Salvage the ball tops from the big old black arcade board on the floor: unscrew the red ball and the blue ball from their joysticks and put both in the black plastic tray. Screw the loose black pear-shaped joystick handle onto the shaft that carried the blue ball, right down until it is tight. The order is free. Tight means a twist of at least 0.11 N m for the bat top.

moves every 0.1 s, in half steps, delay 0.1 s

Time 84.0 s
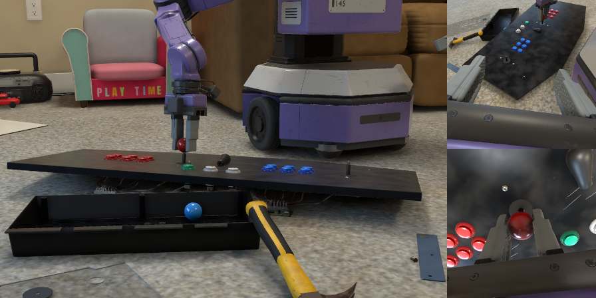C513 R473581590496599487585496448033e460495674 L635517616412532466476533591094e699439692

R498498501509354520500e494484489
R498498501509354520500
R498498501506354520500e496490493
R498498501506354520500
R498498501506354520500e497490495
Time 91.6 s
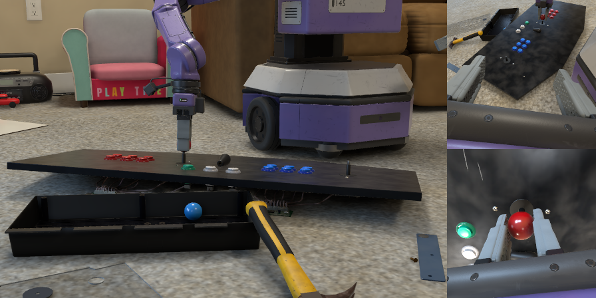C513 R473580590497599487491512599033e458489671 L635517616412532466476533591094e699439692

R500496500506354520500e498492496
R498496501508354519500
R498496501508354519500e498492496
R498496501508352519500
R498496501505360518500e499494498
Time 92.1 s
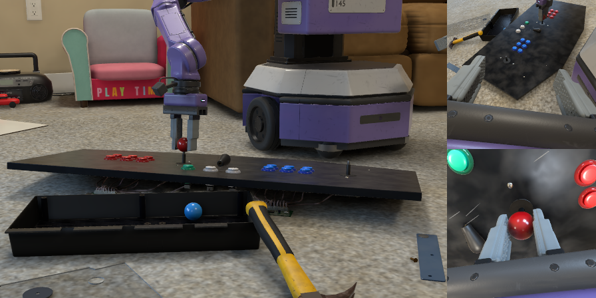C513 R473580590496599488407501537033e458487669 L635517616412532466476533591094e699439692

R500496500505402513500
R500496500502450508500
hold
hold
hold
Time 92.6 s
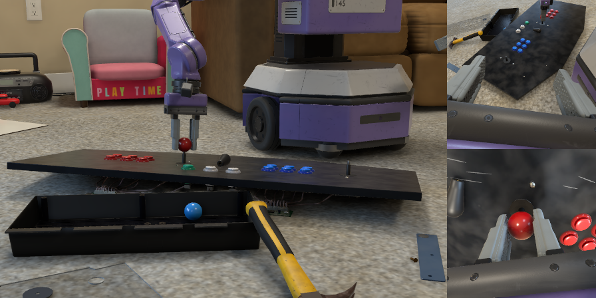C513 R473580590496599488404493473033e458485668 L635517616412532466476533591094e699439692

R498496501500500500514
hold
hold
hold
R500500500498526496500
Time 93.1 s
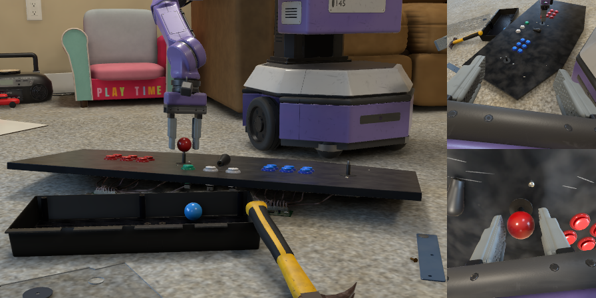C513 R473580590496599488404493472047e458485669 L635517616412532466476533591094e699439692

R500500500497574490500e502508504
R500500500495616487500
R500500500493640483500e503512505
R500500500493644483500
R500500500495646482500e502510508
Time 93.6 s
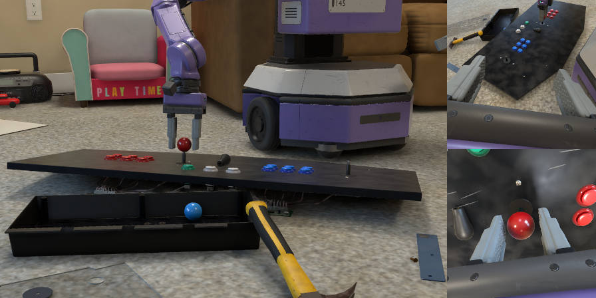C513 R473580590496599488404499527047e458486669 L635517616412532466476533591094e699439692

R502500499495646482500
R500500500495648482500e504516507
R500500500493646483500
R500500500493646483500e503512510
R500500500492646481500
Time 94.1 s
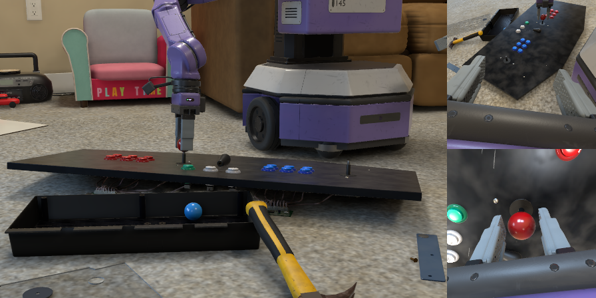C513 R473580590496599488481511598047e458489670 L635517616412532466476533591094e699439692

R500500500494646480500e504514507
R500500500494646480500
R500502500495646482500e504514507
R500502500495646482500e504512507
R500500500495646482500e505514509
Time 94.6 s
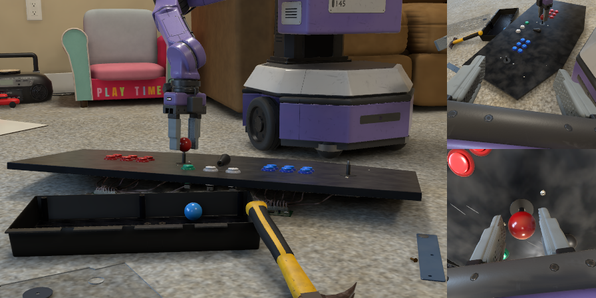C513 R473580590496599488579510560047e459491672 L635517616412532466476533591094e699439692

R500500500493646483500e506516506
R500500500495648482500
R500500500492648481500e506516506
R500500500494646480500e506518508
R501500502493646483500
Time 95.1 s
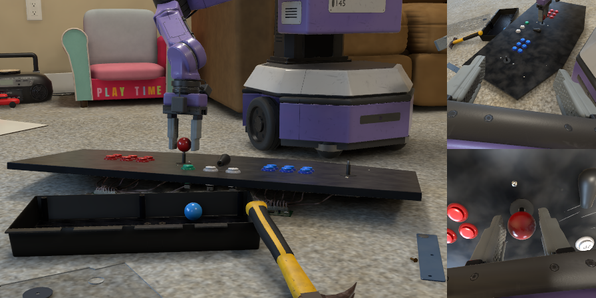C513 R473580590496599488590498456047e460494673 L635517616412532466476533591094e699439692

R502500499495646482500e506516506
R500500500495646482500
R500500500492646481500e508520511
R500500500492646481500e509518509
R500500500493646483500e510522510
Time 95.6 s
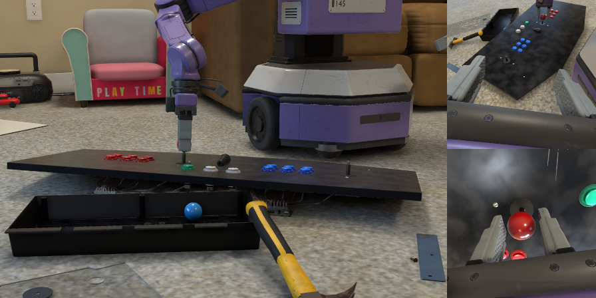C513 R473580590496599488502488401047e461497674 L635517616412532466476533591094e699439692

R500500500494620485460
R500500500498574492460
R500500500498530496466
hold
R500500500501474502500
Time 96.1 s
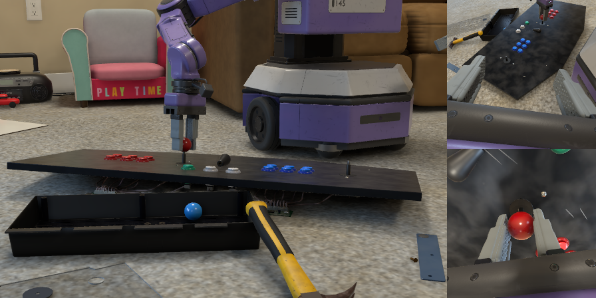C513 R473580590496599488432488428033e462500676 L635517616412532466476533591094e699439692

R500500500505426509500e496494497
R500500500506384515500
R500500500507360517500e494488494
R500498500507356517500
R500498500507354517500e494486494
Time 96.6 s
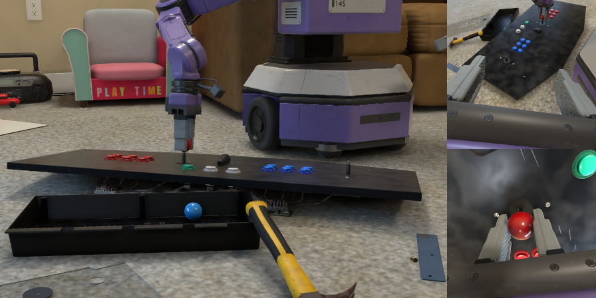C513 R473580590496599487481487403033e462498675 L635517616412532466476533591094e699439692

R501498502508354519500
R501498502508354519500e494486494
R501498502508352519500
R501498502508354519500e495488496
R498498501508354519500
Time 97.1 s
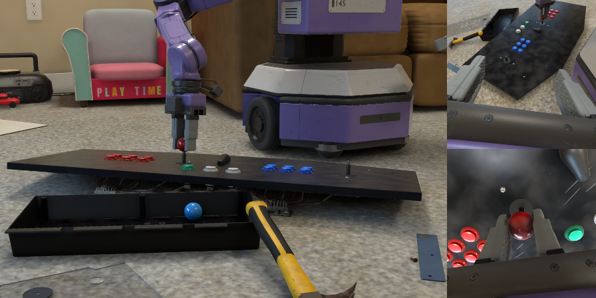C513 R473580590496599487579495439033e460495673 L635517616412532466476533591094e699439692

R498498501508354519500e496488493
R498498501508354519500
R498498501506354520500e497490495
R498498501506354520500
R500498500506352520500e496490497
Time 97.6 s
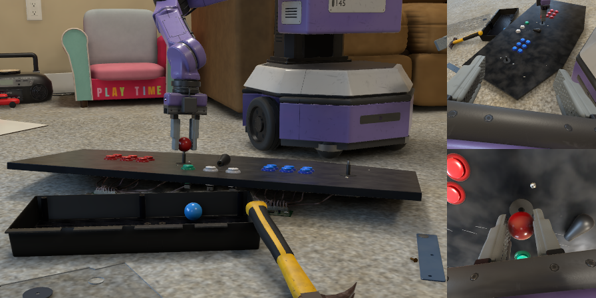C513 R473580590496599488590508542033e459491672 L635517616412532466476533591094e699439692

R500496500506352520500
R500496500506354520500e498492496
R500496500505354518500
R500496500507354517500e498492496
R500496500507354517500
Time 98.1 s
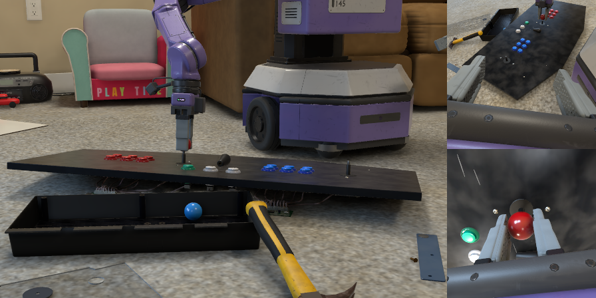C513 R473580590496599488502512599033e459489671 L635517616412532466476533591094e699439692

R500496500506354520500e498492496
R501496502506354520500
R501496502505354518500e499494498
R501496502508354519500
R500496500508352519500e498492496
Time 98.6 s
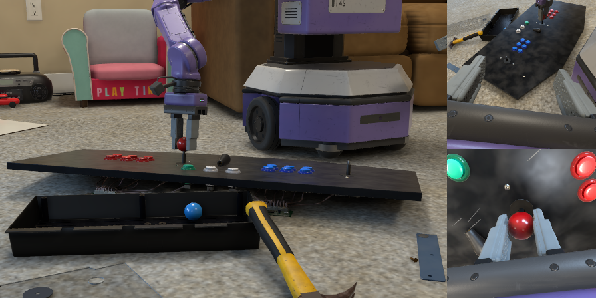C513 R473580590496599487412502547033e458487669 L635517616412532466476533591094e699439692

R500496500506378515500
R500496500504426507500
hold
R500496500500494500500
hold
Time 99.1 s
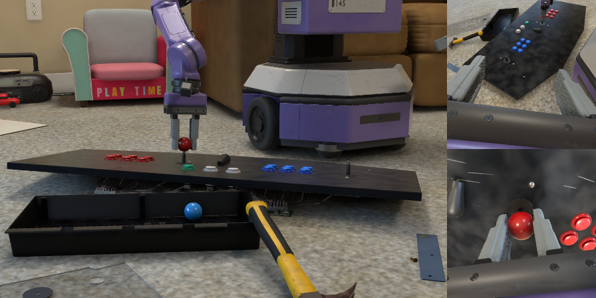C513 R473580590496599488404493473033e458485668 L635517616412532466476533591094e699439692

hold
R501496502500500500514
hold
hold
hold
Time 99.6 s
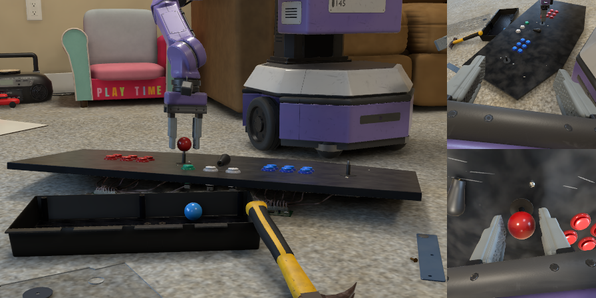C513 R473580590496599488404493472047e458485669 L635517616412532466476533591094e699439692

R500500500499526498500
R500500500498572492500e501506502
R500500500495616487500
R498500501493640483500e503512510
R500500500493646483500
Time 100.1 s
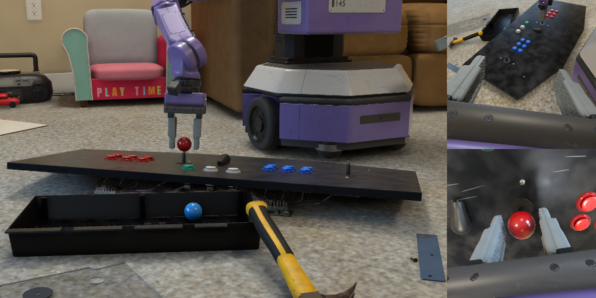C513 R473580590496599488400497506047e458486669 L635517616412532466476533591094e699439692

R500500500495646482500e504516507
R500500500495646482500
R499500498492646481500
R500500500493646483500e503510505
R500500500493646483500
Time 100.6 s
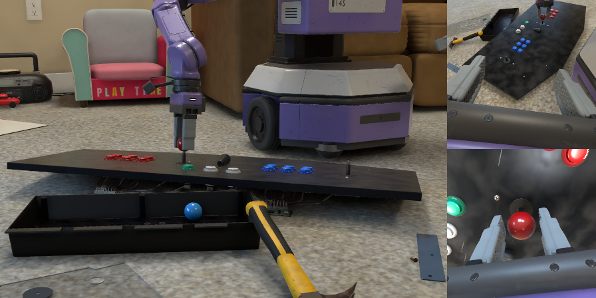C513 R473580590496599488470511595047e458488670 L635517616412532466476533591094e699439692

R500500500495646482500e504516507
R500500500494646480500
R500500500494648480500e504514507
R500500500493648483500
R500500500495646482500e505514504
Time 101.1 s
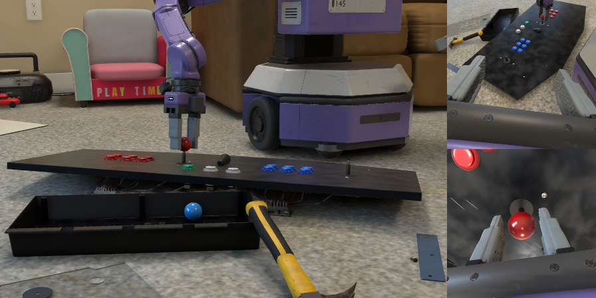C513 R473580590496599488572511569047e459490672 L635517616412532466476533591094e699439692

R500502500495646482500
R500500500494646480500e506518508
R500500500493646483500
R500500500493646483500e506518511
R500500500493646483500
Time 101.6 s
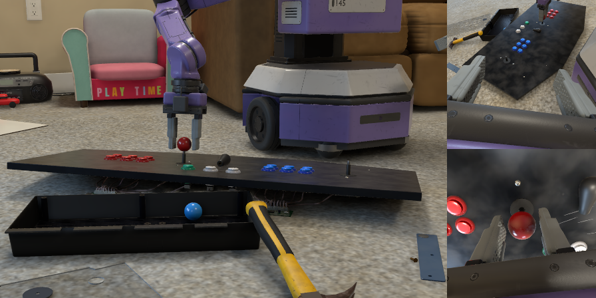C513 R473580590496599488594500467047e460493673 L635517616412532466476533591094e699439692

R500500500494646480500e507520510
R500500500494646480500e506516508
R500500500494646480500e509522509
R500502500493646483500
R502500499493646483500e508518507
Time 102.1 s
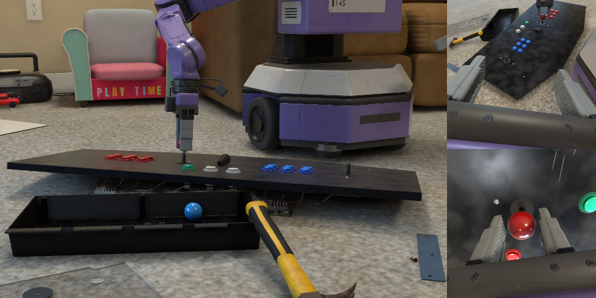C513 R473580590497599488513488401047e461497674 L635517616412532466476533591094e699439692

R500500500493646483500
R500500500494620485460e508518507
R500500500497574490460
R500500500500530496467
hold
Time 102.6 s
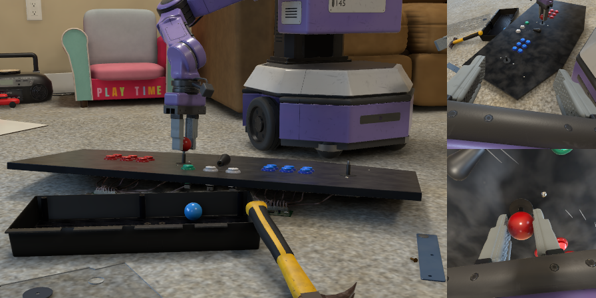C513 R473580590496599488433488427032e462500676 L635517616412532466476533591094e699439692

R500500500502474504500
R500500500503428510500e496492497
R500500500505384513500
R500500500507360517500e494486497
R500500500507354517500
